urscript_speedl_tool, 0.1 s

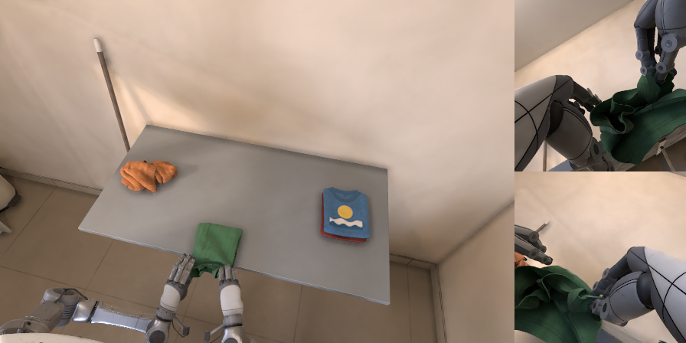R -100 1073 396, -14 47 87, -2 -88 47, 0, tips 18 47 133, 26 61 136, 6 60 136, -11 52 131. L -223 1109 422, 38 18 91, -7 98 -17, 103, tips 9 9 133, 25 -111 135, 7 -110 135, -11 -111 131. Base. Camera 1104, 1 79 62, 100 -1 0

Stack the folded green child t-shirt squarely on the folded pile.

speedl(in_tool([0.000, 0.000, 0.000, 0.00, 0.00, 0.00]), a=5) # right
rq_move(255) # right
set_thumb([0.000, 0.000, 0.000]) # right
set_index([0.000, 0.000, 0.000]) # right
set_middle([0.000, 0.000, 0.000]) # right
set_ring([0.000, 0.000, 0.000]) # right
speedl(in_tool([-0.009, -0.007, 0.047, 0.00, 0.00, 0.00]), a=5) # left
rq_move(1) # left
set_thumb([0.000, 0.000, 0.000]) # left
set_index([0.000, 0.000, 0.000]) # left
set_middle([0.000, 0.000, 0.000]) # left
set_ring([0.000, 0.000, 0.000]) # left
set_base([0.000, 0.000, 0.00])
